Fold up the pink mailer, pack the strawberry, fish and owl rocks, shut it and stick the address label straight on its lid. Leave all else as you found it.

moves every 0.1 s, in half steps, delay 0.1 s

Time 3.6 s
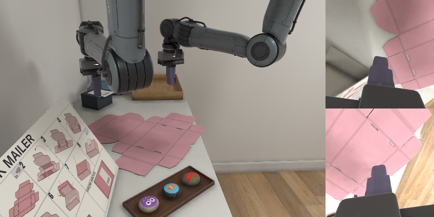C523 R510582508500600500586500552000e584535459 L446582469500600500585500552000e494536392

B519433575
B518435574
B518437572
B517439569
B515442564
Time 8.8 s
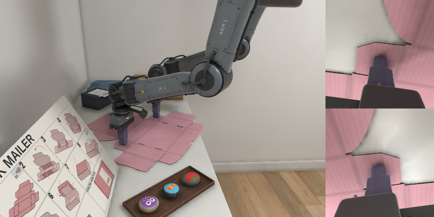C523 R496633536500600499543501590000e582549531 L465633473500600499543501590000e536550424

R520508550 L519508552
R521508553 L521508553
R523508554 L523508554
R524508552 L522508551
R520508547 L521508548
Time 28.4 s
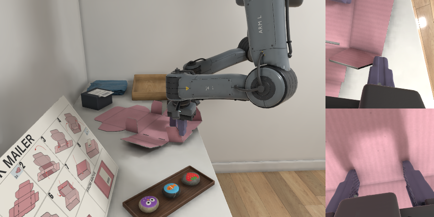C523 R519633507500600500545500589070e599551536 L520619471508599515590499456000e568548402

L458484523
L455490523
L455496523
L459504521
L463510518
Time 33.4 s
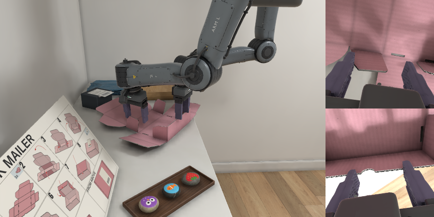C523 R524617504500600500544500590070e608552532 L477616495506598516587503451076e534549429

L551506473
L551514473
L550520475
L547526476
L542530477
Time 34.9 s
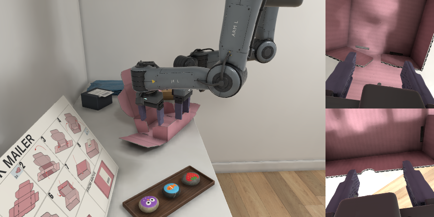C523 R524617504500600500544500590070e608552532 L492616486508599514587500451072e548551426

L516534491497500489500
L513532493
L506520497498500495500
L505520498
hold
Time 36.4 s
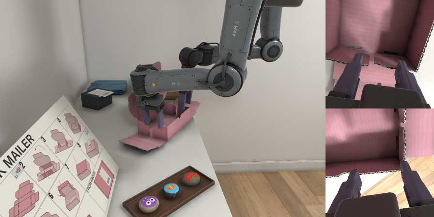C523 R528610521490599506545500589056e621549545 L494618485512598513587495451053e548551428

R520494593514502528500e530440662
R521494591514502528500e509418674
R522496592512502527500
R524500593512502527500
R523502595515502527500
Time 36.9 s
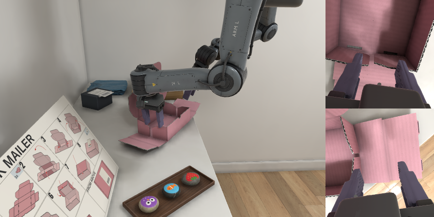C523 R533609543467593518547500588056e624532580 L494618485512598513587495450053e548551428

R517510594515504527500
R512522591514504528500
R505538587515502527500
R499552577514502524500
R498572554507502516500
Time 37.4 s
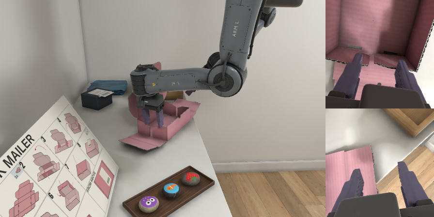C523 R537615571444576532549500587056e627521591 L494618485512598513587496450053e548551428

R498582529e479534475
R491552500496500503500
R486512481494500503500
R487478477488500505500
R486456472481500510500
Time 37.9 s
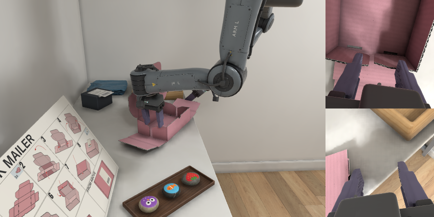C523 R535627574439573531549504587055e625525588 L494618485512598513587496450053e548551428

R481446464480500512500
R475444454481500510500
R467440443
R462442436496500503500
R459452429e476528482
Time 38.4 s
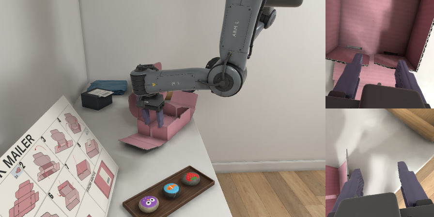C523 R528611561433572521549521585056e626523590 L494618485512598513587495450053e548551428

R457466429e467538473
R456482426e463548459
R457498424496500503500e462550452
R461522433490500506500
R468542446487500507500
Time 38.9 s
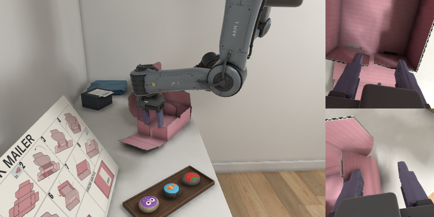C523 R518605543433571519548523585056e618532582 L494618485512598513587496450053e548551428

R476552460489500508500
R482554467
R489540478508498493500
R494526485525498484500
R497524496531500481500e454522463
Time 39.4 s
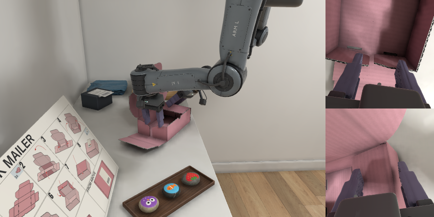C523 R511617532432571518548525584056e610542569 L494618485512598513587496450053e548551428

R502528501531500481500
R502534505524500486500
R504538505516500491460
R508524511514502492460
R509510516514502492460
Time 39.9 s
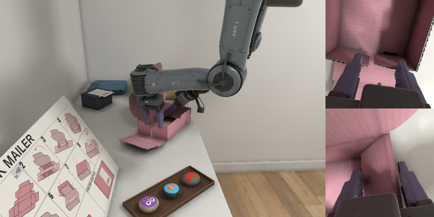C523 R511626532441573534549499587056e602546560 L494618485513598513587495450053e548551428

R512504520514500492500
R513500523513500493460
R509500516509500496470
hold
hold
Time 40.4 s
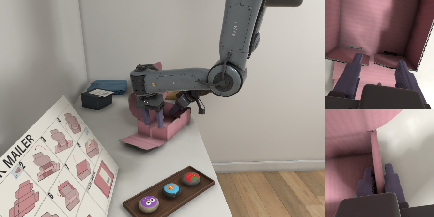C523 R514626536445573541549488586017e601546560 L494618485512598513587495451053e548551428

hold
hold
hold
R499504497491500504497
R497506496483500511500
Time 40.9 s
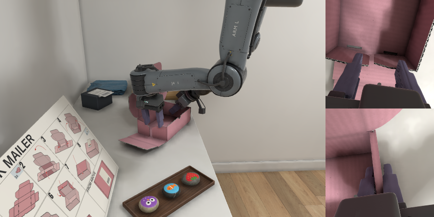C523 R514626536444573539549491587014e603545562 L494618485512598513587495451053e548551428

R499514497490500506497
R500518500497500501500
R500526500
R500530500e490504492
R500532500
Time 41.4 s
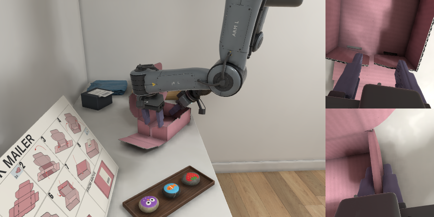C523 R514628536441574534550500587014e605545562 L494618485512598513587495450053e548551428

R500532500
R498532499
hold
R497528501
hold
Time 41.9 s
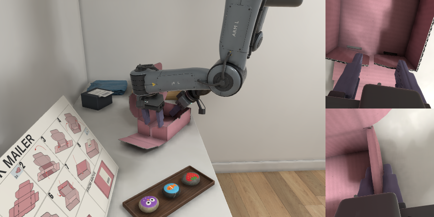C523 R514629536443576532550501587014e605545563 L494618485513598512587495450053e548551428

R497526501505498507492 L502512501501500503500
R497516501 L502482501495500513500
R497508501 L499452497491498525503
R496506503 L492456482500486521500
R498506504 L483480468511472508500
L479494463516466504500
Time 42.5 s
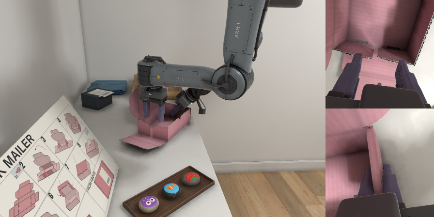C523 R514629535443575532549500587013e605545563 L493611482499599511590506457055e553552419

L478496465516466504500
L477498462516468504500e524494447
L479498463519468503500e529492452
L482496463519466503500e528492454
L479496463516466504500e529490456
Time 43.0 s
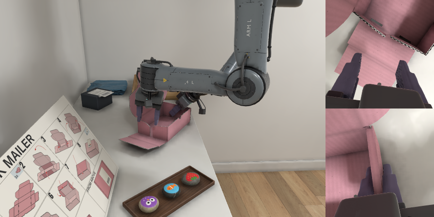C523 R514629535442575532549500587013e605545563 L487610472490596525599513490056e559550405

L479498463516466504500
L479498463518466505500
R498508504 L477498462518468505500
L476498464516468504500
L475502466516466504500
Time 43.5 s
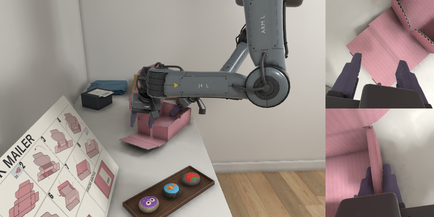C523 R514629535442575532549500587013e605545563 L481609462476591535596516524056e568547398

L474506468516466504500
L473508469516466504500
L470510472516466504500e525498516
L470516476517466502500e521500523
L468520480518466505500e516502525
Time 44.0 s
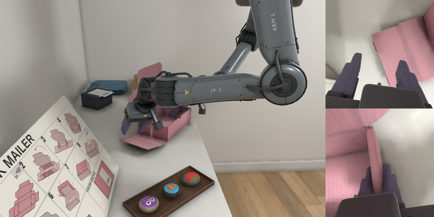C523 R514629535443575532549500587013e605545563 L474611454461584538582513556056e575546401

L468522483518468505500e513502526
L471524482516468504500
L472526485516466504500
L477534487516466504500
L484550491512474502500
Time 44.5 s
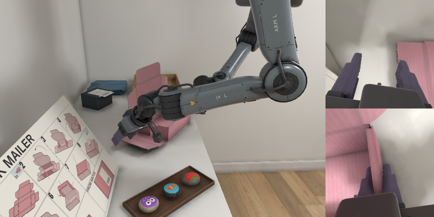C523 R514629535442575532549500587013e605545563 L465617449446576537560504580056e577547409

L492560498508482502500
L503538511507490499500
L514508524509496496500
L514476524513498493500
L517458528517502489500
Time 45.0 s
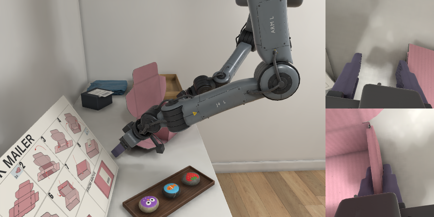C523 R514629535443576532549500587013e605545563 L465625451442573536549496587055e577548413

L524452536518502487500
L528452545517502489500
L536448559513502493500
L541444571e537486507
L544454574e536484501
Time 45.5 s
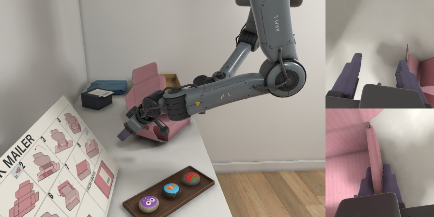C523 R514629535443576532549500587013e605545563 L472611463448571547548479585056e584545415

L544466574e527488492
L545482580501502498500e521490503
L548500579504502497500e513494505
L543522571509500496500e499500497
L534544555513500493500
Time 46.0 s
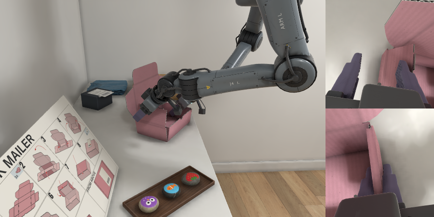C523 R514629536443575532549500587013e605545563 L483606484449571549548476584056e588543415

L525554541511502492500
L519554531
L514540521491500504500e491504509
L509526512474500513500e490504497
L504522505467500518500e489506503
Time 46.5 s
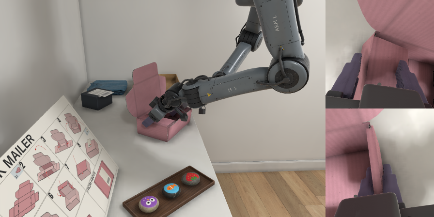C523 R514629535443576532549500587013e605545563 L489618493449571549548475584056e585545418

L501526498468500517500
L500534496477500513500
L498536495484500509460
L496526491484500507460
L493510484484500507460
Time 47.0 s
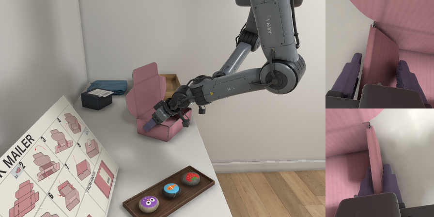C523 R514629535443576532549500587013e605545563 L489626493440573533550501587056e582546421

L488502480487500507460
L491502484490500506500
L496502491493500505500
hold
hold
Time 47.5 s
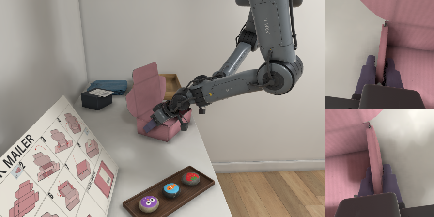C523 R514629536443576532549500587013e605545564 L486626489437572528550510586015e581546420

L500504500495498502500
hold
L502504501497500501490
hold
hold
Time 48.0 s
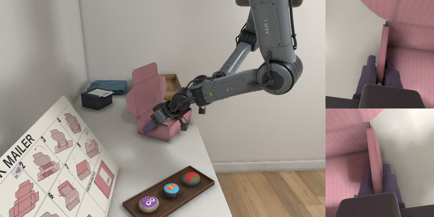C523 R514629536443576532549500587013e605545563 L486626489437573528550510586015e581546420

L502504501506500497507
L501508503516500491500
L502516501511500492507
L501526498504500497507
L501530498500500500507
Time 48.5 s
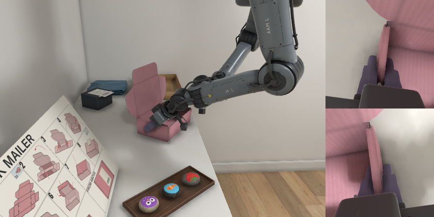C523 R514629536443576532549500587013e605545563 L487627489441573534550500587014e581546419

L501530498500500500500
L501532498
L501534498
hold
hold
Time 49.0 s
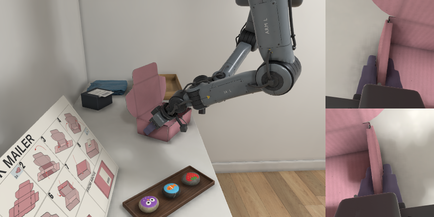C523 R514629536443576532549500587013e605545563 L487629489442575533549500587014e580547420

hold
hold
hold
R497506501505500507513 L499528497503502506512
hold
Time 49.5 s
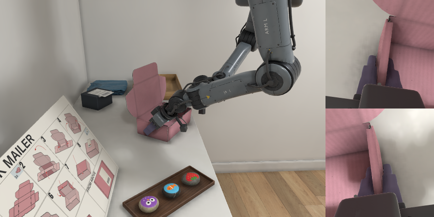C523 R514629536443576532549500587013e605545563 L487629489443575532549500587014e580547420

hold
hold
hold
hold
R501494503 L499506497
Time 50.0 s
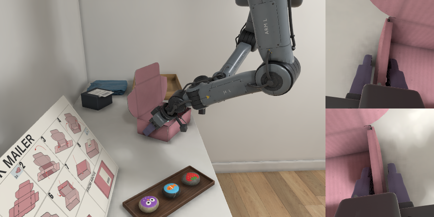C523 R514629536442575533549500587026e605545563 L487629489443576532550500587026e580547420

R501470503 L498470499
R503438499 L501430494
R508414502501498503500e506480535 L505402487
R511422508500490504509e515470552 L513416475501506503500
R514450517500476504500e529460564 L520450463493518501500
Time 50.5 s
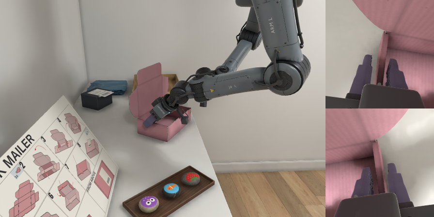C523 R515616536441574533548500587026e606543568 L488616487441574533550500587026e586545416

R513472518500466504500e536450572 L521478454487526499540
R513480523499462506500e536442575 L521492454487530499540
R513486526498462508500e533438568 L521496454485534499540
R517490528497464505500 L522498452485534499540
R517490528497462505500 L519500453485534499500
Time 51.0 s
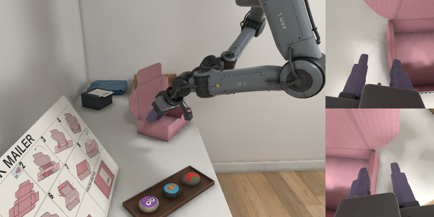C523 R519607542429570511518502598035e616526590 L494608474452579538572510569051e586540395

R516488529497462505500 L518500455483534498500
R516490529497462505500 L519498453483532498500
R516490529497462505500 L522498452485532499500
R516490529498462504500 L521500454485534499500
R511486529498464504500 L521502454483534498500
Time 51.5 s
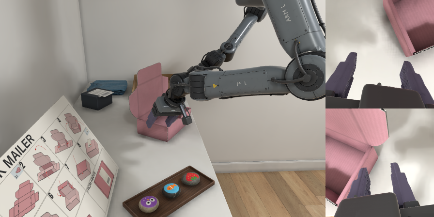C523 R523604550427566484482504598035e621510601 L500608461466586539590518541070e581536379

R502480526497464505500 L521504454483534498500
R495478522497462505500 L524508456484532496500
R486476517499462506500 L524508456486532497500
R480474512499464506500 L523508458485534499500
R478476506498464504500 L524508456483534498500e475484470
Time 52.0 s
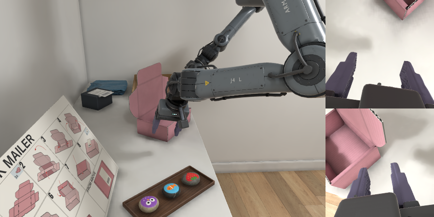C523 R522598556434562458449503586035e619501606 L506609449479592534598519507070e573530367

R478476506498464504500 L524508456483534498500e476486473
R477476505499464506500 L524510456483534498500
R477476505499462506500 L524510456483532498500
R476476507498462504500 L524508456483532498500
R476476507498464504500e443492505 L526510457485534499500
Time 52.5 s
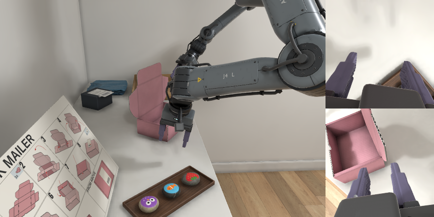C523 R516591558450559437422501563035e609500608 L513611437490597523595516473070e566526359

R482482504498472504500 L524510456485534499500
R492492502 L524510456484532496500
L526508457483532498500
L526508457483532498500
R500500500 L524508456483532498500
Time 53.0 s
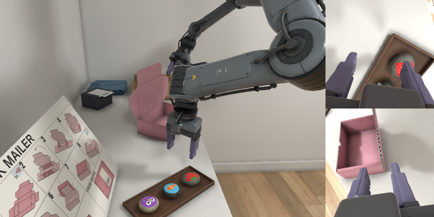C523 R513588559459557429413500550035e602499608 L520614425497599510581508442070e560520353

L524508456483534498500
L521508466488526498500
L509504484
hold
L499500502500500500500
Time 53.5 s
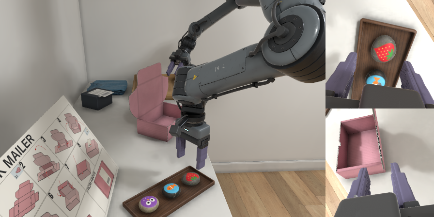C523 R513587559459557429413500550035e602499608 L524615416500600500568500426070e556516350

hold
L502518496500502500500
L506548489500506500500
L507564488500510500500
L504560493500508500500
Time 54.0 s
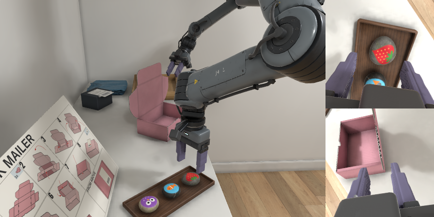C523 R513587559459557429413500550035e602499608 L525622415500600500565500424070e556518351

L500546500500506500500
L500530500
L500516500
hold
hold
